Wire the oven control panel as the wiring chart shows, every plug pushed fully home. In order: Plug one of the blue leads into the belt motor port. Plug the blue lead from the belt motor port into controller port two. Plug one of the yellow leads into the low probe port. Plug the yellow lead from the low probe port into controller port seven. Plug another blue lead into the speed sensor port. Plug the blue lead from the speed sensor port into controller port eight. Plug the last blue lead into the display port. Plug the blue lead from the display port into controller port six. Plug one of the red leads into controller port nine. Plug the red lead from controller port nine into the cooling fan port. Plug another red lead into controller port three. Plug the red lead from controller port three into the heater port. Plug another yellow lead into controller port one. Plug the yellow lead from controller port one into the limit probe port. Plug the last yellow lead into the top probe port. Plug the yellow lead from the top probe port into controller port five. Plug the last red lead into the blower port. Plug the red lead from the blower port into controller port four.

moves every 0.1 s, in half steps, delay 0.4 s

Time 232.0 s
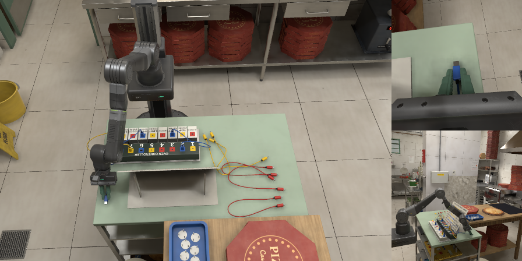C554 R391879423500585447400500499014e416761512

R486400496476468527500
R485390497475464533500
R483384503472464536500
R484382509473464541500
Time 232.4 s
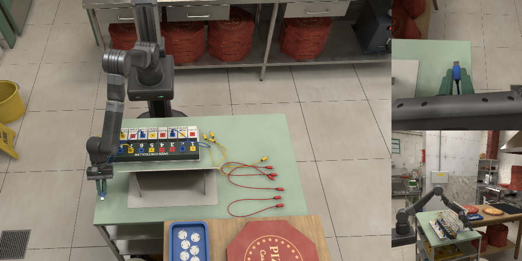C554 R389864422501579438402490485014e415753518

R490382515473466545500
R493386525476468548500
R499390535477470550500
R510398550480472550500
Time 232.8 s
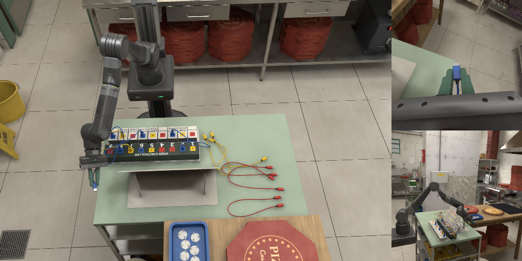C554 R385841421501566424414461466014e413741529

R518408564484474553500
R526422575487474554500
R534438584489474554500
R541456589494474554500
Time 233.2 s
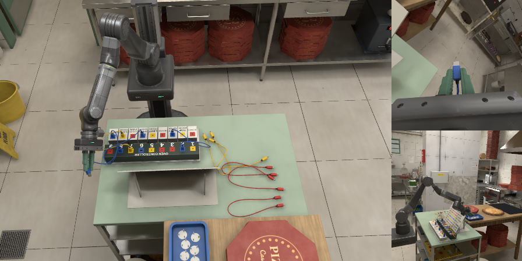C554 R385814429498550413448426459014e414726548

R546468593497476555500
R551482595498476554500
R554494596500474553500
R558510594503474554500
